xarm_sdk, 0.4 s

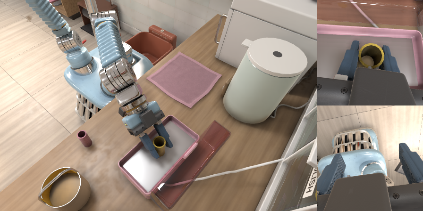R 424 -202 59, 0 0 -100, 0 -100 0, 94. L 319 719 75, 15 76 -64, 98 -19 0, 37. Camera 491 851 577, -45 -37 -81, -64 77 0
right.set_servo_cartesian([424.3, -202.3, 59.4, 179.9, 0.1, 0.0])
right.set_gripper_position(850)
left.set_servo_cartesian([319.4, 719.4, 75.1, -179.8, -50.4, 78.8])
left.set_gripper_position(337)

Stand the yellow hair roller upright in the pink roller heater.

right.set_servo_cartesian([424.2, -202.4, 59.4, 180.0, 0.0, 0.0])
left.set_servo_cartesian([319.8, 719.4, 75.1, -179.9, -50.3, 78.8])
left.set_gripper_position(527)
